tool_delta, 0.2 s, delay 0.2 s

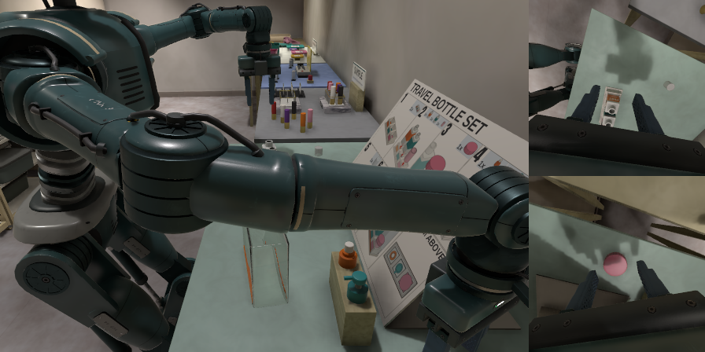R 216 382 264, -1 100 0, -87 -1 -49, 62. L -17 251 951, 1 100 1, 99 -1 14, 52. Base. Camera 428, -1 46 89, 100 2 0

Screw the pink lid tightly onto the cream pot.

R498497514500500501500 L500500500 B500500500
